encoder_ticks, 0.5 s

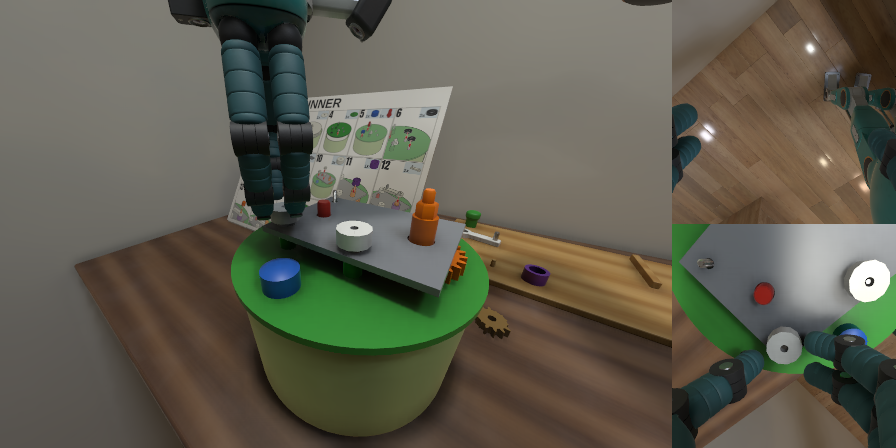R joints 93 38 -61 108 94 -100 -93, 379 -19 168, 0 1 -100, -100 -4 0, 26, tips 0 -22 145, 12 21 147, -12 21 147. L joints 90 128 -55 127 -56 101 -63, 233 419 302, 1 0 -100, -1 -100 0, 112, tips 0 65 146, 12 -64 147, -12 -64 147. Torso joints 478. Base. Head -14 24. Camera 198 -22 216, 89 -22 -41, -24 -97 0
3111,2478,1354,3276,3114,909,992,26,0,-22,145,12,21,147,-12,21,147,3075,3500,1417,3489,1413,3196,1328,112,0,65,146,12,-64,147,-12,-64,147,478,0,0,2048,1889,2322

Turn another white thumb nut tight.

3094,2474,1374,3274,3107,891,268,26,0,-22,145,12,21,147,-12,21,147,3074,3500,1416,3489,1413,3196,1327,112,0,66,146,12,-64,147,-12,-65,147,478,0,0,2048,1889,2322
